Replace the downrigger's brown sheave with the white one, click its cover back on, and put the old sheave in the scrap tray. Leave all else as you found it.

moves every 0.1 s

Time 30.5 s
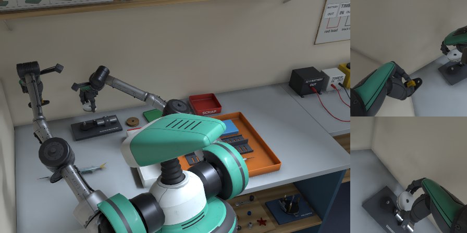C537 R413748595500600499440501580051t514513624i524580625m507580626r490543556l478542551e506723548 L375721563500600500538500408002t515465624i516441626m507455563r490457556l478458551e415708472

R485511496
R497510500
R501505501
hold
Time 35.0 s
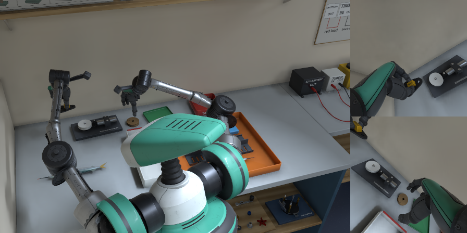C537 R462745589499600501452499588072t515503624i524590625m506591625r490540566l478539559e552727563 L398737579500600499538499408002t515466624i516442625m507455563r490457556l478458551e415715476

R536504500 L539529527
R521511500499501499500 L537531526
R509514500 L530535522
R503513500500501499500 L521537515
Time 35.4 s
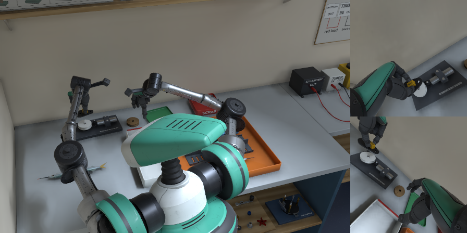C537 R470749589500600500454500589072t515503624i524590625m506591625r490540566l478539559e562730563 L412752589500600500538499407002t515466624i516442625m507455563r490457556l478458551e421721483

L511529508e500511502
L503519502
R500499499 L500508499
hold
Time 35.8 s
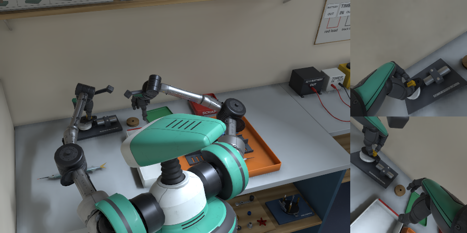C537 R470750589500600500454500589072t515503624i524590625m506591625r490540566l478539559e562730563 L414759590500600500538500407002t515466624i516442625m507455563r490457556l478458551e421725483

hold
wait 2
L499503499501499500500
L499507499501498499500
L500509499
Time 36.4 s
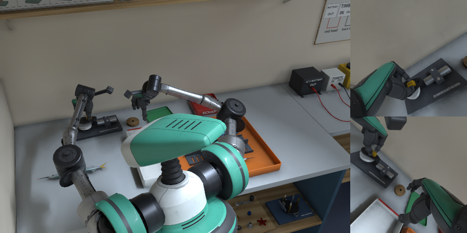C537 R470750589500600500454500589072t515503624i524590625m506591625r490540566l478539559e562730563 L414760590501600501539500408002t515466624i516442625m507455563r490457556l478458551e420726482

L500507499500499500500
L500505499
L500505500
L499508500i501509497
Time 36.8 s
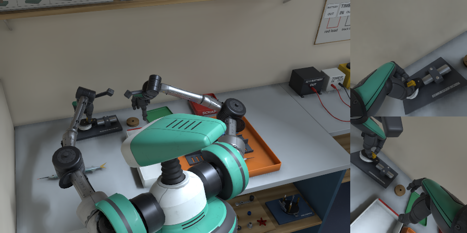C537 R470750589500600500454500589072t515503624i524590625m506591625r490540566l478539559e562730563 L414763590501600501540500408002t515466624i516442625m507455563r490457556l478458551e419727482

L500509500
L499512499
L499514500
L499517500t501490497i502512496
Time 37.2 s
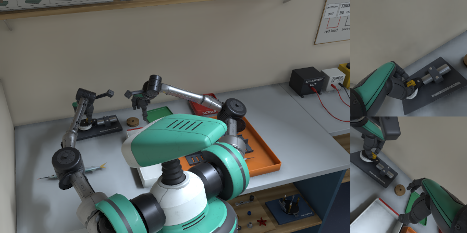C537 R471750589500600500454500589072t515503624i524590625m506591625r490540566l478539559e562730563 L414764590501600502540502408002t515465624i516441625m507455563r490457556l478458551e418728482

L499519500
hold
hold
L498513501
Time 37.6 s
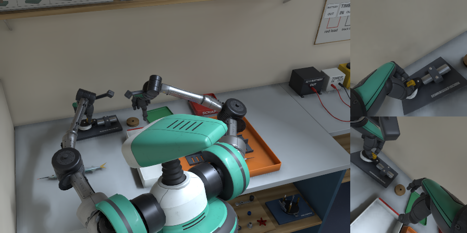C537 R471750589500600500454500589072t515503624i524590625m506591625r490540566l478539559e562730563 L414764589501600503540502408002t515465624i516441625m507455563r490457556l478458551e418728482

L498508501
L499504500
L499500500
L499497500
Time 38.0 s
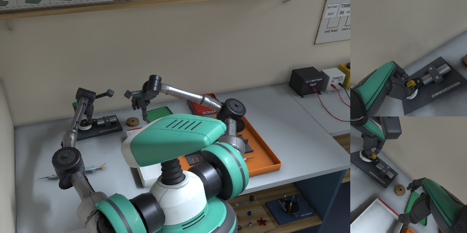C537 R470751589500600500454500589072t515503624i524590625m506591625r490540566l478539559e562730563 L414764590501600501540501408002t515465624i516442625m507455563r490457556l478458551e419728482

R500499500 L499496499
L499496499
hold
hold
hold
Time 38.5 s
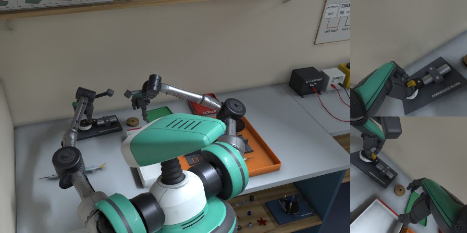C537 R470750589500600500454500589072t515503624i524590625m506591625r490540566l478539559e562730563 L414763590501600501540500408002t516466624i516442625m507455563r490457556l478458551e419728482

hold
L500496499t500494498i501505498
L500495499t499500500i500500501
Lt500501500i500499500
L500494499t500502500i500499500
L500493500t500502500i499498499
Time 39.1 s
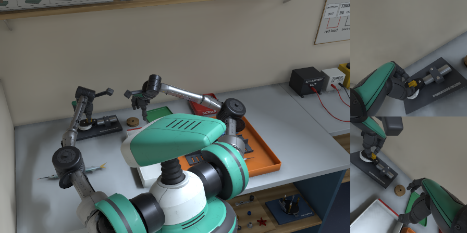C537 R470750589500600500454500589072t515503624i524590625m506591625r490540566l478539559e562730563 L414762590501600501540501408005t515467625i516440626m507455563r490457556l478458551e419727482

L500488500t500503500i499498500
L500477499t500508500i499491500m500502503r500502504l501502502
R500500500 L497467497500501500500t500512500i500487500m500501504r500501504l500501503
R497502504500501500500 L488462492m500501508r500502507l501502506e504480498
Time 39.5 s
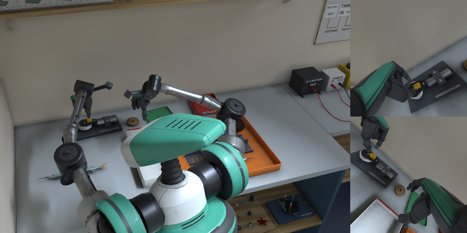C537 R470750589500600500454500589072t515503624i524590625m506591625r490540566l478539559e562730563 L413755590501600501540500408012t515472625i515435626m507456564r490458558l478459552e421723483

R493505510500503500500 L476464486m500499505l500501504
R487509520500505500500 L464475481500501500500m500500506r500500504
R482514528500508500500 L459489478499501500500m500500504r500500502l500500502
R479519531500509500500 L460497478r500500502
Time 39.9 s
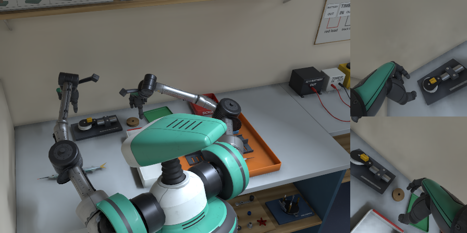C537 R467753596500600500459500591072t515503624i524590625m506591625r490540566l478539559e556731563 L402742583501600501539501408024t515481624i515426625m507456571r490459563l478460557e417718479

R481521529500509500500 L465499481m500500502
R489518518501506501500 L475499486500501501500r500500502l500500501
R497514506501503501500 L486499491
R501507501 L494499496
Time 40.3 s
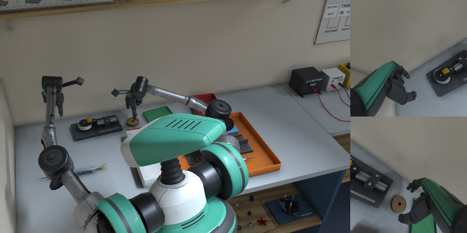C537 R460762605500600500470500595072t515503624i524590625m506591625r490540566l478539559e550733564 L388742576500600500538500407025t515481624i515426625m507456574r490459566l478460559e412719474

R501502500 Ll501501501
Lr500501500
hold
hold
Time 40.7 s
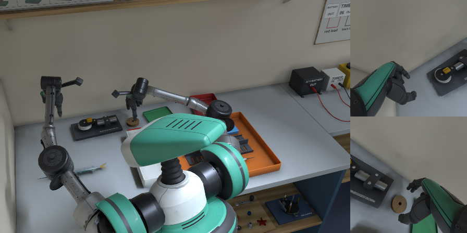C537 R460763605500600500470500595072t515503624i524590625m506591625r490540566l478539559e550733564 L387742576500600500538500407025t515481624i515426625m507456574r490460566l479461560e412719474

R500503499500501500500
R500508499
R499515499
R500519500
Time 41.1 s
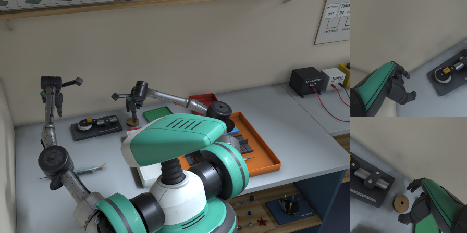C537 R460767605500600500471500596072t515503624i524590625m506591625r490540566l478539559e550735564 L388742576500600500538500407025t515481624i515426625m507456574r490460566l479461560e412719474

R500519500
R500514500
R500511499
R500508499
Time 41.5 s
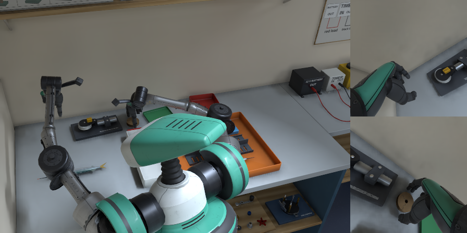C537 R460773605500600500471500596072t515503624i524590625m506591625r490540566l478539559e551737564 L388742576500600500538500407025t515481624i515426625m507456574r490460566l479461560e412719474

R500504500
hold
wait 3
Rt500505500i499495500m500495500
hold
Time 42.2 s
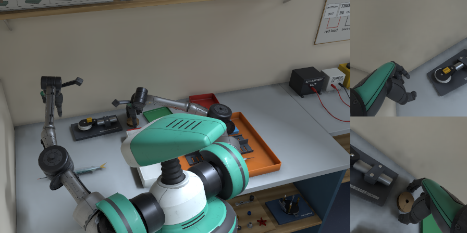C537 R460774605500600500471500596071t515504624i524589625m506590625r490540566l478539559e551738564 L388742576500600500538500407025t515481624i515426625m507456574r490460566l479461560e412719474

Ri500495500m500495500
Rt500504500i500495500m500495500
Rt500504500i500495500m500495500
Rt500504500i500495500m500495500
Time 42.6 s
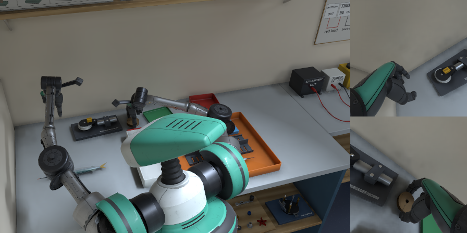C537 R460774605500600500471500596058t515509624i524582625m506583625r490540566l478539559e551738564 L388742576500600500538500407025t515481624i515426625m507456574r490460566l479461560e412719474

Rt500504500i500495500m500495500
Rt500504500i500495500m500495500
Rt500499500i500501500m500498500
Rt501506500i500498500
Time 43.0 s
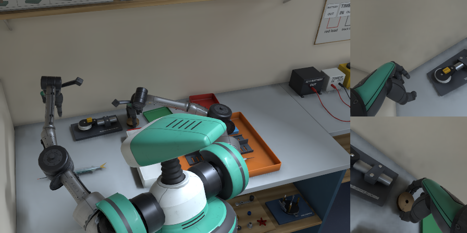C537 R460774605500600500471500596054t515510624i524580625m506579626r490540566l478539559e551738564 L388742576500600500538500407025t515481624i515426625m507456574r490460566l479461560e412719474

Rt501512499i500496500m500496499r500500497l501500498
Rt501517498i499493499m500494498
R500497500t501514498i499493499m500493498r500500497l501500497
R500491500t501515498i499491499m500491498r500500497
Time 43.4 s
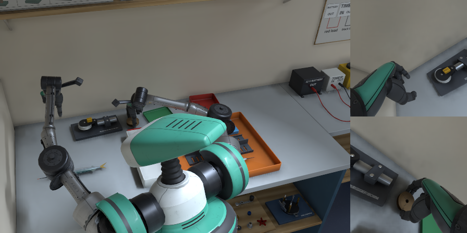C537 R460773605500600500471500596052t515513624i524579625m506579625r490540563l479539557e551738564 L388742576500600500538500407025t515481624i515426625m507456574r490460566l479461560e412719474

R501480500500502500500l501500498
R502468500500505500500r500500497l501500498
R508460503500508500500t500515498r500500497l500500498
R518457507500511500500
